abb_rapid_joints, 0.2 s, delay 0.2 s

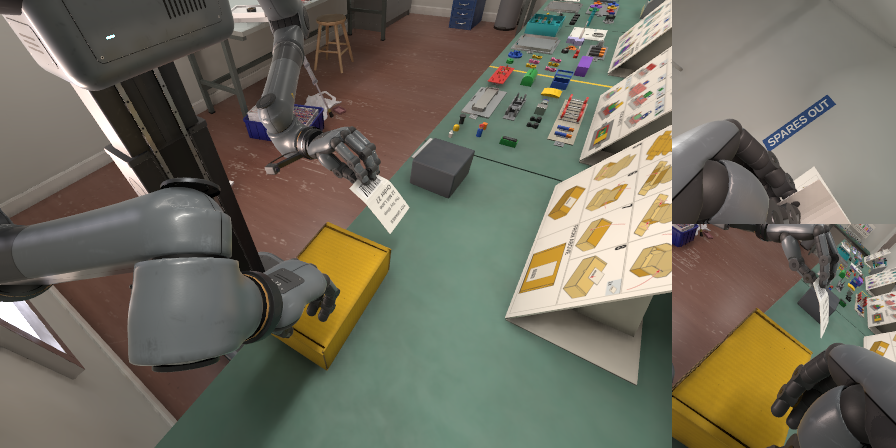R joints 14 31 -18 107 67 -90 -59, 478 -153 944, 0 -2 -100, -7 100 -2, 25, tips 17 26 124, 25 67 124, 6 68 125, -14 68 121. L joints -19 42 -51 127 81 54 -72, 416 109 979, 89 -7 -46, -46 3 -89, 0, tips 17 -41 122, 24 -53 124, 6 -53 125, -13 -49 120. Torso joints 787. Base. Camera 664 -266 1347, -45 51 -73, 80 60 -6
T_ROB_R: MoveAbsJ [13.6,31.0,-18.1,107.4,67.3,-90.2,-59.5], vmax, fine, tool0;
T_ROB_R: g_MoveTo 25.4;
T_ROB_R: Set_thumb [16.7,25.5,124.0];
T_ROB_R: Set_index [25.4,67.3,124.1];
T_ROB_R: Set_middle [5.6,67.6,124.9];
T_ROB_R: Set_ring [-14.4,67.6,121.3];
T_ROB_L: MoveAbsJ [-18.7,42.2,-51.5,127.1,81.5,53.9,-72.1], vmax, fine, tool0;
T_ROB_L: g_MoveTo 0.0;
T_ROB_L: Set_thumb [16.9,-40.8,122.3];
T_ROB_L: Set_index [24.0,-52.7,124.1];
T_ROB_L: Set_middle [5.6,-53.3,124.5];
T_ROB_L: Set_ring [-12.8,-49.3,119.8];
Set_torso [787.3];
Set_base [0.0,0.0,0.0];

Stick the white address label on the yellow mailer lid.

T_ROB_R: MoveAbsJ [13.6,31.0,-18.1,107.3,67.3,-90.1,-59.5], vmax, fine, tool0;
T_ROB_R: Set_thumb [16.6,25.7,124.0];
T_ROB_R: Set_index [25.2,67.5,124.1];
T_ROB_R: Set_middle [5.6,67.7,125.0];
T_ROB_R: Set_ring [-14.6,67.8,121.4];
T_ROB_L: MoveAbsJ [-13.3,26.5,-58.4,119.4,81.1,54.3,-82.3], vmax, fine, tool0;
T_ROB_L: g_MoveTo 0.1;
T_ROB_L: Set_thumb [19.0,-51.6,118.4];
T_ROB_L: Set_index [23.2,-44.6,120.8];
T_ROB_L: Set_middle [5.6,-49.3,122.7];
T_ROB_L: Set_ring [-13.1,-49.4,119.5];
